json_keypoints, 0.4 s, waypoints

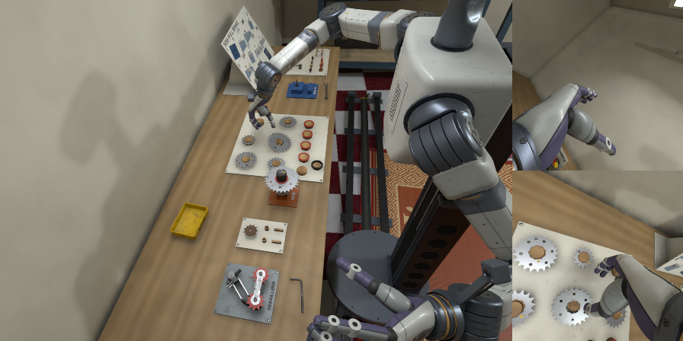R 532 -232 79, -36 16 -92, 85 -35 -39, 64, tips 15 7 124, 24 86 125, 6 86 125, -10 40 66, -21 39 60. L 257 538 448, 95 -30 14, -24 -91 -35, 96, tips 15 12 123, 21 -106 124, 4 -106 125, -13 -107 122, -28 -104 102. Base. Camera 287 715 890, 21 -64 -74, -97 -21 -9
{"right": {"points": [574.4, -250.6, 189.3, 495.8, -217.3, 95.1, 567.7, -246.5, 62.4], "thumb": [15.0, 6.8, 124.4], "index": [24.0, 86.0, 125.3], "middle": [6.0, 86.0, 125.1], "ring": [-9.5, 40.1, 66.2], "little": [-21.5, 39.2, 59.6]}, "left": {"points": [143.5, 573.5, 431.8, 243.2, 485.1, 428.0, 270.6, 590.5, 468.1], "thumb": [15.0, 12.0, 123.1], "index": [21.1, -105.6, 124.2], "middle": [4.0, -106.2, 125.3], "ring": [-12.6, -106.9, 121.5], "little": [-28.1, -104.4, 102.2]}, "base": [0.0, 0.0, 0.000]}

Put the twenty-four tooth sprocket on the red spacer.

{"right": {"points": [587.7, -256.8, 181.3, 505.1, -221.3, 94.1, 562.8, -245.2, 59.1], "thumb": [15.0, 14.7, 124.4], "index": [24.0, 81.0, 125.3], "middle": [6.0, 81.0, 125.1], "ring": [-10.5, 40.1, 66.2], "little": [-20.5, 39.2, 59.6]}, "left": {"points": [143.5, 573.4, 431.8, 243.2, 485.1, 428.1, 270.6, 590.4, 468.1]}, "base": [0.0, -0.1, 0.000]}
